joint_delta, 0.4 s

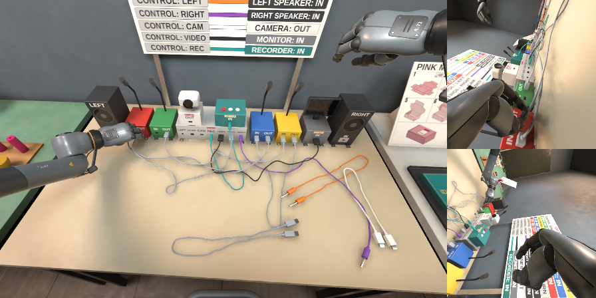R joints 30 126 -36 124 10 18 53, 552 -268 395, 73 -2 -69, 27 93 26, 11, tips 16 27 123, 25 65 125, 6 44 74, -13 41 67. L joints 48 70 -88 72 32 39 3, 662 326 37, 69 -19 -69, -14 91 -40, 0, tips 7 -38 121, 24 -57 124, 6 -45 63, -14 -43 56. Torso joints 629. Base. Head 0 50. Camera 126 1 600, 64 0 -77, 0 -100 0

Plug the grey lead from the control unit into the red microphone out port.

R503501497502501499499499t500500500i500500500m500500500r500500499 L496523497539521493473500t512477491i499519491m500500500r500501501 B500500499
